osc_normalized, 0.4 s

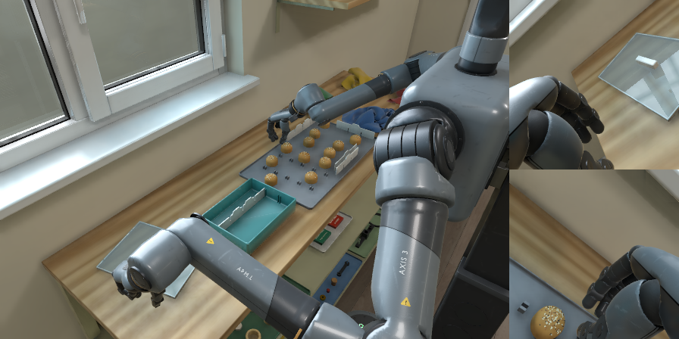R 615 -181 109, 4 0 -100, 100 2 4, 15, tips 17 31 124, 25 63 125, 6 62 125, -13 41 66. L 399 540 168, 0 0 -100, -100 0 0, 29, tips 17 -24 123, 26 -70 125, 6 -70 124, -13 -40 67. Base. Camera -57 740 801, 52 -62 -59, -77 -64 -1

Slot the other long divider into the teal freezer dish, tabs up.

[0.154, -0.575, -0.002, -0.012, 0.025, -0.008, 0.69, 0.000, 0.000, 0.000, 0.000, 0.000, 0.000, 0.000, 0.000, 0.000, 0.000, 0.000, 0.000, 0.000, 0.000, 0.000, 0.000, 0.000, 0.000, 0.39, 0.000, 0.000, 0.000, 0.000, 0.000, 0.000, 0.000, 0.000, 0.000, 0.000, 0.000, 0.000, 0.000, 0.000, 0.000]
